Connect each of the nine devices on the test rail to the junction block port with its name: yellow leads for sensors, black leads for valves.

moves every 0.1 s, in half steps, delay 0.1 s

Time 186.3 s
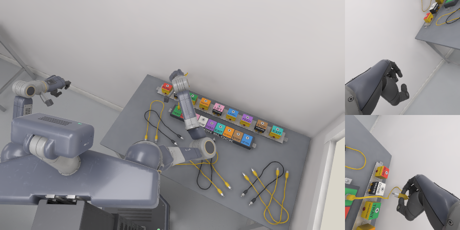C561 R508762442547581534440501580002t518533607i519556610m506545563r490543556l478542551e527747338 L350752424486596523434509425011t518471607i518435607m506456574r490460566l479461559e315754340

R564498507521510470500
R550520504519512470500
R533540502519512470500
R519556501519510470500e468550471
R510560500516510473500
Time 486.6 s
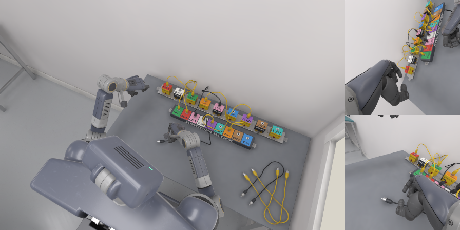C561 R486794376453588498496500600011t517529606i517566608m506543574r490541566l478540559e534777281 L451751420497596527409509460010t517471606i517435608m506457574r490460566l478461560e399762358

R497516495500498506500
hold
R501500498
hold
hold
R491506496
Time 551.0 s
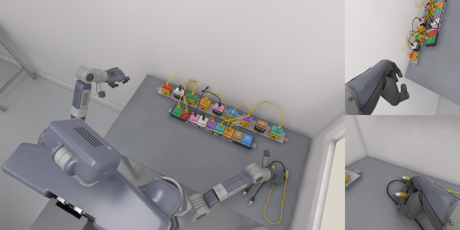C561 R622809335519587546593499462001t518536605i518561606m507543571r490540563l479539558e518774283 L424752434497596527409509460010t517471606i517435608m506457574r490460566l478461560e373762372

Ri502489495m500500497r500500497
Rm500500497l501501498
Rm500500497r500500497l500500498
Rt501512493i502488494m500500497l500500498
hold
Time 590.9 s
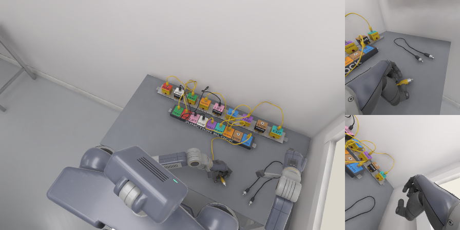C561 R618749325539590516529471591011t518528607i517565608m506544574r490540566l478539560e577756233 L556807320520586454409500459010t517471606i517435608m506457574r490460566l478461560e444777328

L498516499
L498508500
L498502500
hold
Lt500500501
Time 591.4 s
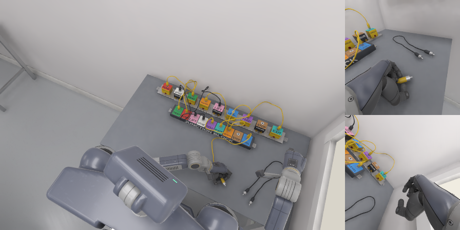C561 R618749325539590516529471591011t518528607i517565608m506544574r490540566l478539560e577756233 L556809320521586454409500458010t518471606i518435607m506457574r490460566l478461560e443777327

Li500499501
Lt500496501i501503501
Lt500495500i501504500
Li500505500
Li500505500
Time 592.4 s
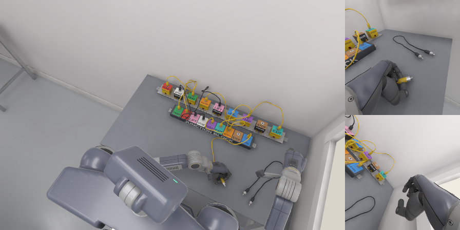C561 R618749325539590516529471591011t518528607i517565608m506544574r490540566l478539560e577756233 L556810320521586454409500458002t518466606i519442607m506457572r490460564l479461558e443777327

Lt501487494m500500497r500500497l501499497
Lt501489495i502511495m500500497
Lt501487494i502513494m500500497r500500497l500500498
L498500499m500500497l500500498
Li502513493m500500497r500499497l500500498
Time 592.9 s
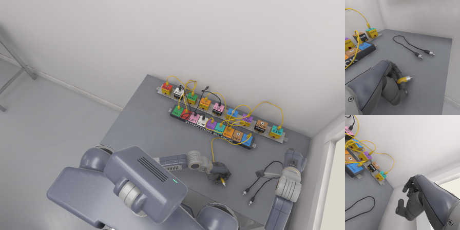C561 R618749325539590516529471591011t518528607i517565608m506544574r490540566l478539560e577756233 L556810320521586454409500458001t518466606i521442608m506457567r490460560l479460554e443777327

Lt501486493i500514492m500500497l500499498
L498500499
Lm500499498r500499499l500499499
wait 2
L498496499t502481488i504519488m500499500r500499499l500499500
L496490501t502479487i504520487
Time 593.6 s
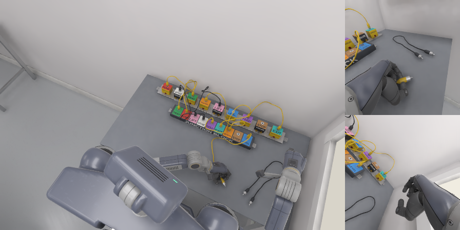C561 R618749325539590516529471591011t518528607i517565608m506544574r490540566l478539560e577756233 L556809320521587454409500458002t518465606i518442607m506455563r490458557l478459551e443777327

L495472505t502480488i504519488r499499499l500499499
L494454510502502500500t502485492i503515492m500500499r499499499
L497442513505502503500t501489494i502511494m500500498r500499498
L498434517509504504500t501490495i502510495m500500499r500499499e524482539
L501428522520508507500
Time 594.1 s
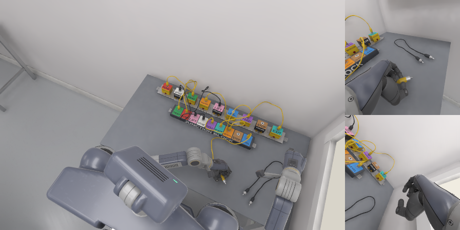C561 R618749325539590516529471591011t518528607i517565608m506544574r490540566l478539560e577756233 L555799322519588456409500459002t518466606i519442608m506455562r490457555l478458550e446775332

L507426527527510510500t501487494i501512493m500500501
L509422527530510511500t501488494
L507422529532510511500
L508424533533512510500t501490495i502510494
L509428537533512510500
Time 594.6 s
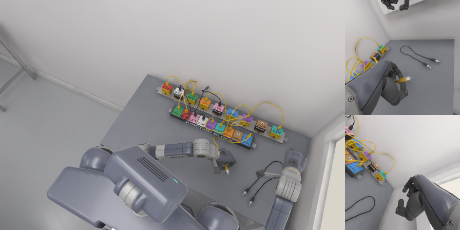C561 R618749325539590516529471591011t518528607i517565608m506544574r490540566l478539560e577756233 L558776333506598484405501470002t518466606i518442608m506455563r490457555l478458550e461763347

L513444550533512508500
L516460566533510508500
L518474582533510508500e519452536
L521484592534510506500t502487494i503512493e510456532
L520490598534510504500t502485492i503514491r500500501e507462527
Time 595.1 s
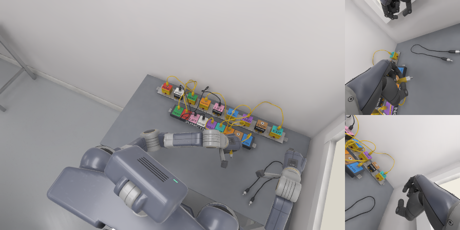C561 R618749325539590516529471591011t518528607i517565608m506544574r490540566l478539560e577756233 L562767351499599512402502479003t518466606i519442608m506455563r490457555l478458550e469749356

L522490596534510504500t502483491i501516490
L522490596533510502500t503481489i499517489
L520490596533510502500t504479487i502519488
L520490596533510502500t504478486i504520487
L520488596533510500500
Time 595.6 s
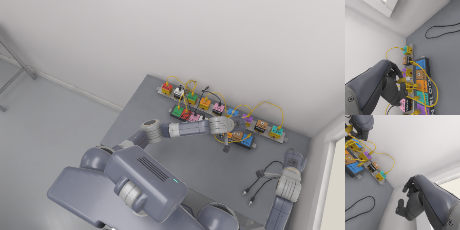C561 R618749325539590516529471591011t518528607i517565608m506544574r490540566l478539560e577756233 L570764382498589546400503491002t517466606i519443607m506455563r490457556l478458550e471741361

L520490598533510500500t504478486
L520492596533510500500e505474511
L519494592534510498500e504478509
L517502586534510498500e505486503
L512524563534510498500
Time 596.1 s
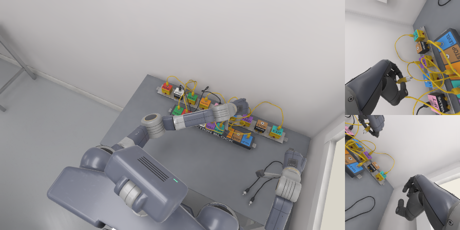C561 R618749325539590516529471591011t518528607i517565608m506544574r490540566l478539560e577756233 L576761407503572569400504500002t518466606i518443607m506455563r490457556l478458550e472735364

L507544537534510496500
L502558518532510496500
L500556508530510495500
L498540500520506497500t503480488i504518489r500500499
L496520499508502498500t503484491i503514492m500500499
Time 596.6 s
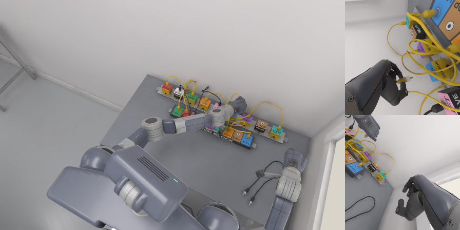C561 R618749325539590516529471591011t518528607i517565608m506544574r490540566l478539560e577756233 L578773417511549587401505510002t518466606i518443607m506455563r490457556l478458550e470743361

L498504499504502499500t502488494i502510495r500499499
Lt502490495i502509495
hold
Lm500500501
hold
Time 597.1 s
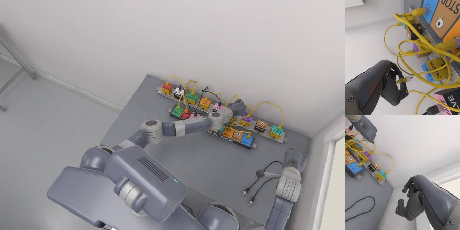C561 R618749325539590516529471591011t518528607i517565608m506544574r490540566l478539560e577756233 L578775417512546588401505511003t518466606i519442608m506455562r490456555l478458550e470744360

hold
L498510499502500500500
L498524499504500499500
L497536497504500499500
L497540497504500499500
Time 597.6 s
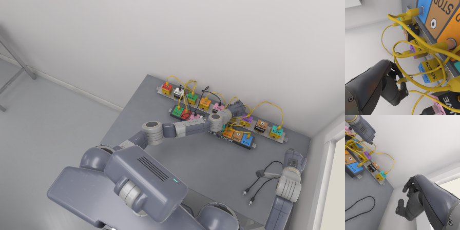C561 R618749325539590516529471591011t518528607i517565608m506544574r490540566l478539560e577756233 L578781417512544589401505511003t518466606i519442608m506455563r490456555l478458550e471746358

L498536499
L498526499502500500500
L496516499
L496510499
L494508500t501487494i502513493r500501501
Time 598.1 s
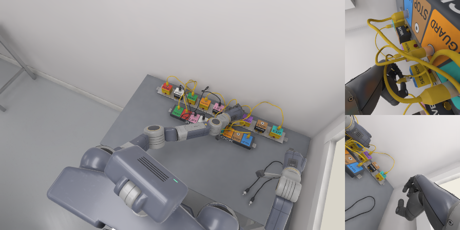C561 R618748325539590517529471591011t518528607i517565608m506544574r490540566l478539560e577756233 L579786416513543589401505511002t517466606i519442608m506455563r490456555l478458550e472748355

Lt502485492i503515491
Lt502483491i503516490
Lt503481489i504518489
Lt504479488i505520488
Lt504479487i505521487
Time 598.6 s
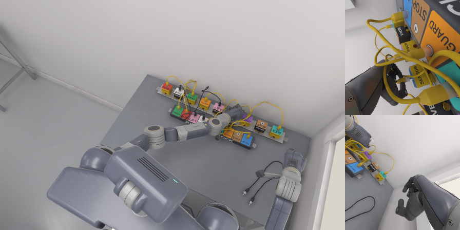C561 R618749325539590516529471591011t518528607i517565608m506544574r490540566l478539560e577756233 L579786416513543589401505511002t516465606i518442608m506455563r490457556l478458550e472748355

L494506500t504477485i505522485
L494510500t504476484i505523484
L492514500
L490522500t505476484i505523483
L488528503
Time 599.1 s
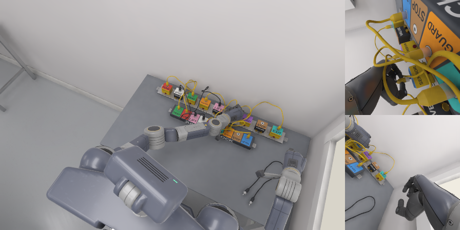C561 R618748325539590517529471591011t518528607i517565608m506544574r490540566l478539560e577756233 L579787416513543590401506512001t515465606i518442608m506455563r490457556l478458550e472748355

L486530503
L486532503
hold
hold
hold
L488516503
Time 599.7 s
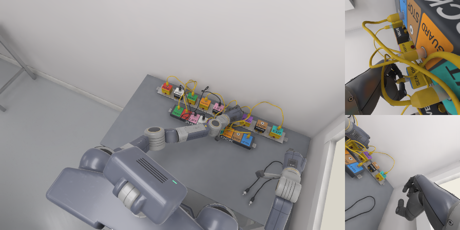C561 R618748325539590517529471591011t518528607i517565608m506544574r490540566l478539560e577756233 L578788416513543589401506512001t515464605i518442608m506455563r490457556l478458550e473748354

L490508502
L490500502
L492496502
L492494502
hold
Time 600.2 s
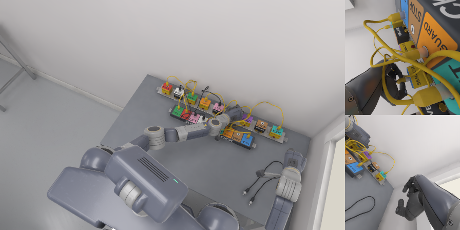C561 R618749325539590516529471591011t518528607i517565608m506544574r490540566l478539560e577756233 L578788417513543589401505511001t517465606i519442608m506455563r490457556l478458550e472748355

hold
hold
hold
R493498504502498500500 Lt503478486i504521485m500500501l501501501
R484498510504496499500 Lt502488493i502511493m500501505r500501504l500501501
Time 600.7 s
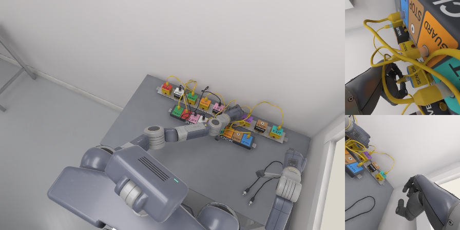C561 R618749325539590517529471591011t518528607i517565608m506544574r490540566l478539560e577756233 L578788417512543589401505511001t517465606i519442608m506455563r490457556l478458550e472748355

R464498530508490500500 L493492498t501501501i500498499m500499507r500502508l501503505
R444498549514482499500 L493488496t500506501i499493500m500501509r500501506l501502508
R431498561520476497500 L495478489t500507501i499493500m500501507
R428498565522476499500e479528522 L495466481t499506500i498494500r500500502
R426500568521474501500e484522525 L494458467t499502500i499498500e485496514
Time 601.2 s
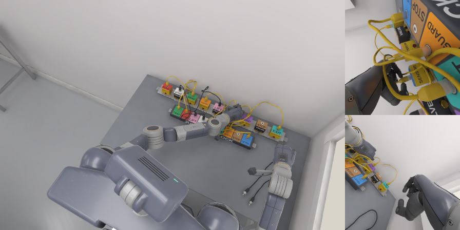C561 R605748338537587534515459590011t518528607i517565608m506544574r490540566l478539560e572763238 L577785415512543589401505511010t518471607i518435608m506456573r490459563l479461558e470749356

R426500568521474503500e482522527 L493450456i500501500r500500502l500500501
R427498570521474503500e484520529 L492440451t500499500r500501501
R427498570521474503500e488516528 L490434445r500501501
R433500562521476503500e492512525 L490430443496500501500
R441500554517480504500 L489432447492500502500
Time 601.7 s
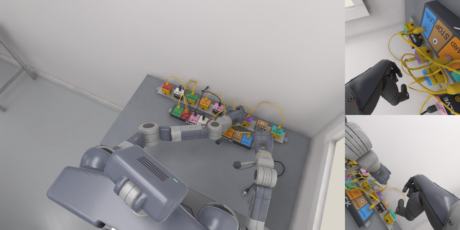C561 R584748361522577560493440580011t518528607i517565608m506544574r490540566l478539560e569767245 L576767401512544589401505511011t517471607i517435608m506456574r490460566l479461560e465748360

R461498534511486503500 L490446459484500502500
R480498517507492502500 L489460474474500502500
R493500506 L490470484470500503500
L493478489472502503500
L494486493482502502500
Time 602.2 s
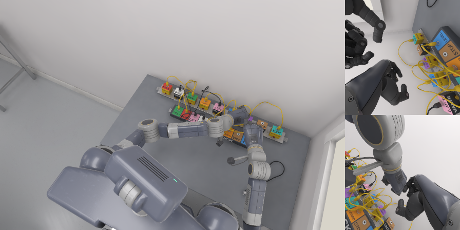C561 R578748366516574565489436576011t518528607i517565608m506544574r490540566l478539560e569768248 L574758393512561578401505511011t517471607i517435608m506456574r490460566l479461560e467743363

L495494497492500500500
R496498499
L496498499498500500500
hold
hold
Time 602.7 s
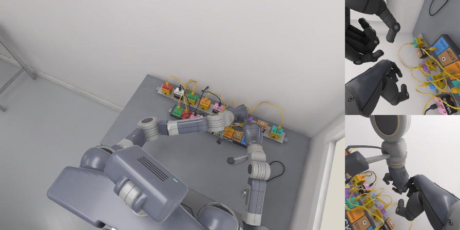C561 R578748366516574565489436576011t518528607i517565608m506544574r490540566l478539560e569768248 L573757392512567574401505511011t517471607i517435608m506456574r490460566l479461560e467742363

hold
hold
hold
R494498500
hold
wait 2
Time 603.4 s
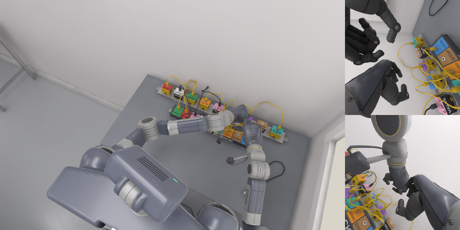C561 R578748366516574565489436576011t518528607i517565608m506544574r490540566l478539560e568768248 L573757393512567574401505511011t517471607i517435608m506456574r490460566l479461560e467742363

B500500497
B500500487
B500500471
B500500456
B500500445
B500500437
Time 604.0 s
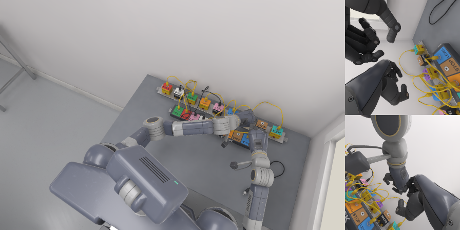C561 R588748355523574563497436577011t518528607i517565608m506544574r490540566l478539560e565768236 L586757382519567572402505522011t517471607i517435608m506456574r490460566l479461560e479742363

B500500433
B500500432
B499500436
B499500444
L496498501 B500500455
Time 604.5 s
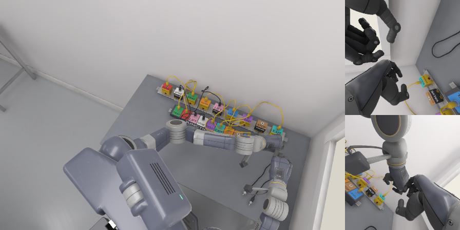C561 R608748320539574555517436575011t518528607i517565608m506544574r490540566l478539560e555768213 L613757346538567564412505547011t517471607i517435608m506456574r490460566l479461560e503742358

B500500468
B500500484
hold
hold
hold
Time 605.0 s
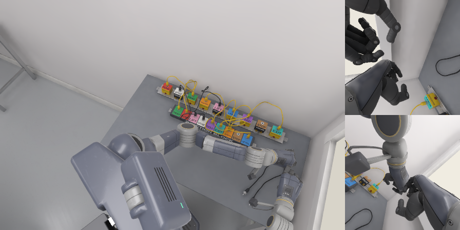C561 R611748312542574552522436573011t518528607i517565608m506544574r490540566l478539560e552768209 L618757338542567562415505552011t517471607i517435608m506456574r490460566l479461560e508742356

hold
hold
hold
L495506505499498502500
L493520514493496512500
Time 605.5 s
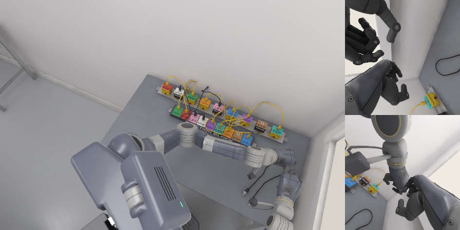C561 R611748312542574552522436573011t518528607i517565608m506544574r490540566l478539560e552768208 L617757338541567562415505552011t517471607i517435608m506456574r490460566l479461560e508742356

L489540523485494522500
L484556525479492532500e509500487
L474572521471492540500e512502481
L465580507462494547500e514498480
L454580489454498549500e516496480
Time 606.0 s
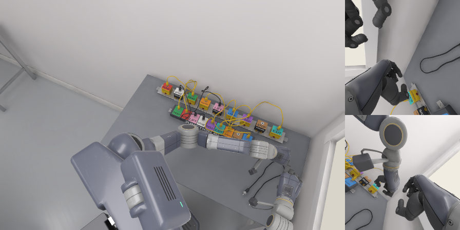C561 R611748312542574552522436574011t518528607i517565608m506544574r490540566l478539560e552768208 L612773343515586548412489547011t517471607i517435608m506456574r490460566l479461560e511742352

L447572468446502547500
L445558452439506544500
L447542437437510536500
L453522429437512528500
L461506434441512521500
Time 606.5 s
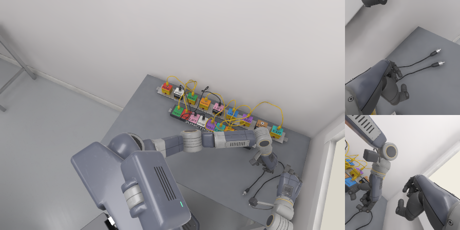C561 R611748312542574552522436574011t518528607i517565608m506544574r490540566l478539560e552768208 L597790328477597497422483561011t517471607i518435608m506456574r490460566l479461560e514742346

L469494444450510515500
L477492456461506510500
L485492473474502504500
L491496488488500503500
hold
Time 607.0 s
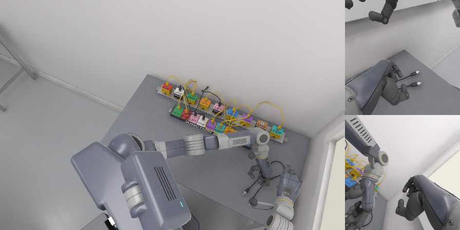C561 R611748312542574552522436573011t518528607i517565608m506544574r490540566l478539560e552768208 L591789315465587464428500569011t517471607i518435608m506456574r490460566l479461560e516742343

hold
hold
L491506496500502498500
L485516491500504498500
L477534481500508500500
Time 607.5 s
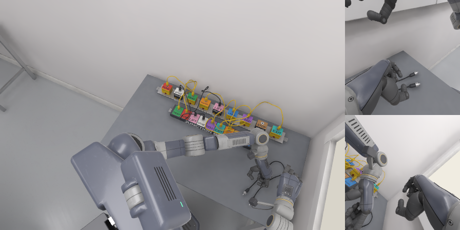C561 R611748312542574552522436574011t518528607i517565608m506544574r490540566l478539560e552768208 L590791314465587464429500570011t517471607i518435608m506456574r490460566l479461560e515743343

L470548472500510500500
L468554471500512500500
L470552472500512500500
L479546483
L490538492500502498500
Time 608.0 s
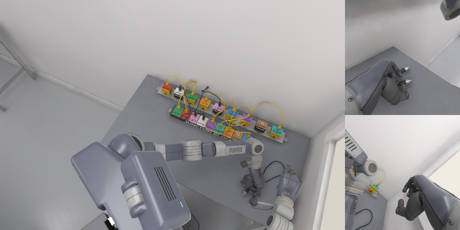C561 R611748312542574552522436573011t518528607i517565608m506544574r490540566l478539560e552768208 L583806307461586468436500577011t517471607i518435608m506456574r490460566l479461560e513749339

L495526497
L498514500
L496506501
hold
hold
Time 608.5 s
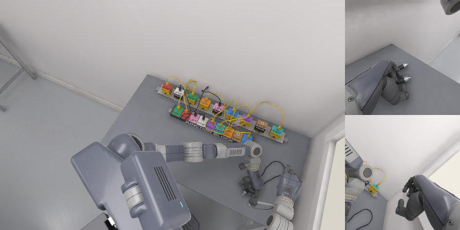C561 R611748312542574552522436574011t518528607i517565608m506544574r490540566l478539560e552768209 L583809307462587468436501577011t517471607i518435608m506457573r490460566l479461560e514748337

Lm499500503
Lt500496500i500505500m500500502
hold
Lt500496500i500505500
Li500505500
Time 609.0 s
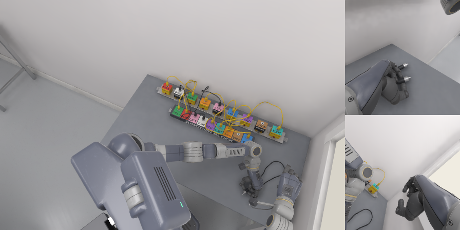C561 R611748312542574552522436573011t518528607i517565608m506544574r490540566l478539560e552768209 L583809307462587468436501577004t517467607i518440608m507457573r490460566l479461560e514748337

Lt500498500i500500499
Lt501498497i501504497m500500501r500500499l500500499
Lt501493495i502509495m500500498r500500497l500500497
Lt502488493i503513493m500500497l501500497
Li502511494m500500497r500500497
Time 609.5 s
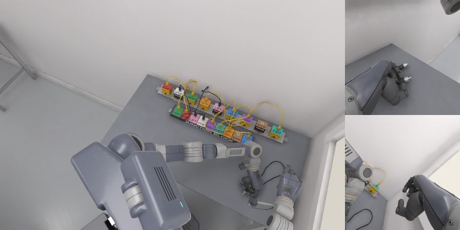C561 R611748312542574552522436574011t518528607i517565608m506544574r490540566l478539560e552768209 L583809307462587468436501577002t518466605i521442607m507457570r490460563l479461557e514748337

Lt501487494i501512494m500500497r500500497l501499498
Lm500500497l500500498
Lm500500497r500500497l500500498
Lm500500497l500500498
Lm500500497r500499497l500499498
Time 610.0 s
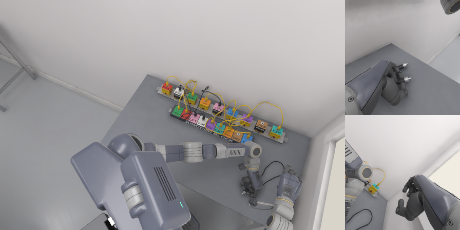C561 R611748312542574552522436573011t518528607i517565608m506544574r490540566l478539560e552768208 L583809307462587468436501577002t517466606i519442607m507457566r491460559l479460554e514748337

hold
Lm500499498l500499498
Lr499499499
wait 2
L496494501t503482490i504517490m500499500r500499499l500499499
L499488502t503480488i504519488
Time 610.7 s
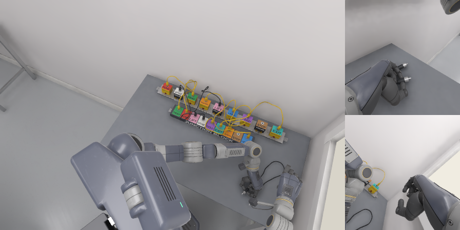C561 R611748312542574552522436574011t518528607i517565608m506544574r490540566l478539560e552768209 L583809307462587468436500577002t517466606i518442607m507455563r490458556l478458551e514748337

L501470504t503479487i504520487r500499499
L501452506e497494519
L500446510503496497500
L500444515506490492500i504520487
L497448521511484487500
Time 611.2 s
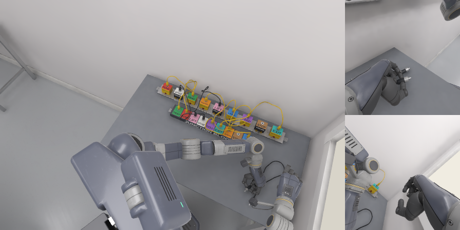C561 R611748312542574552522436573011t518528607i517565608m506544574r490540566l478539560e552768209 L584798309466589469433500574002t517466606i519443608m507455563r490457556l478458551e510751343

L492452525516478484500
L490454525518474483500
L492454525518474483500
L494454526520474483500
L492454527523474484500
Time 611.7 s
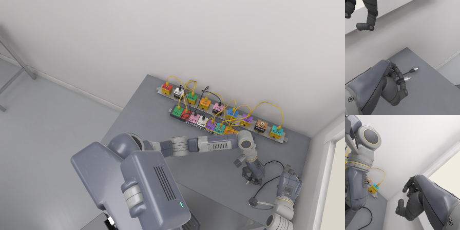C561 R611748312542574552522436574011t518528607i517565608m506544574r490540566l478539560e552768208 L584784318489598482416501554002t517466606i518443608m507455563r490457556l478458551e497760349

L492456527523474484500
L492460527523476486500
L492466535524476488500
L493476545524474490500
L493484553524474490500
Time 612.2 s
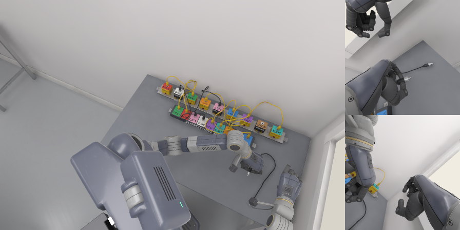C561 R611748312542574552522436574011t518528607i517565608m506544574r490540566l478539560e552768208 L583776328503600501406502534002t517466606i518443608m507455563r490457556l478458551e492763351

L494488557527474491500
L494492559527474493500
L494492557525474494500
L494492557526472496500
L494490559528472497500
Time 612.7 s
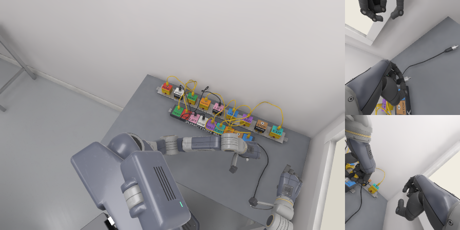C561 R611748312542574552522436574011t518528607i517565608m506544574r490540566l478539560e552768208 L582773345506596527401503510002t517466606i518443608m507455563r490457556l478458551e489764352

L494490559529474499500
L496492559529474499500
L496492559527474501500
L496492559527474501500
L497492561528472503500e516480513
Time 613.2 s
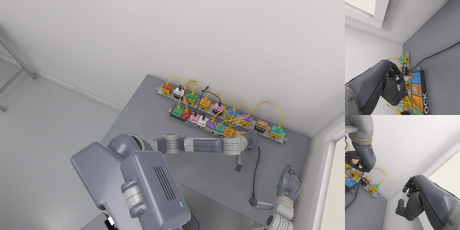C561 R611748312542574552522436574011t518528607i517565608m506544574r490540566l478539560e552768209 L581771363496586551401504485002t517466606i518443608m507455563r490457556l478458551e491761354

L496494559528472505500
L499492560526472506500
L498494558526474506500
L499502552527474508500
L499516544525472510500
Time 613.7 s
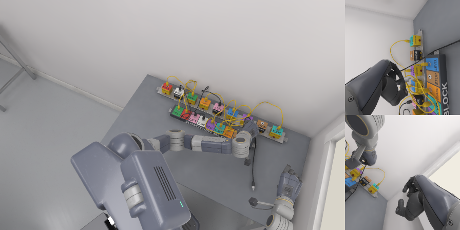C561 R611748312542574552522436574011t518528607i517565608m506544574r490540566l478539560e552768209 L581769380475569567408505461002t517466606i518443608m507455563r490457556l478458551e497756355

L501534529524472513500
L502548516524474513500
L502552508521476511500
L500546506519478510500
L497530505512486507500
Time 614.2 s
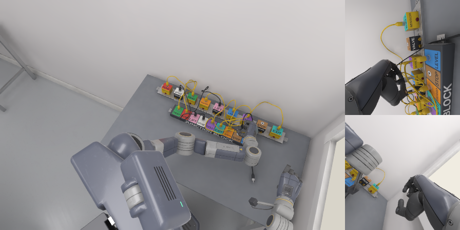C561 R611748312542574552522436574011t518528607i517565608m506544574r490540566l478539560e552768209 L581781385451550571420506440002t517466606i518443608m507455563r490457556l478458551e508750347

L497514503505494505500t504479487
L497506503
hold
hold
hold
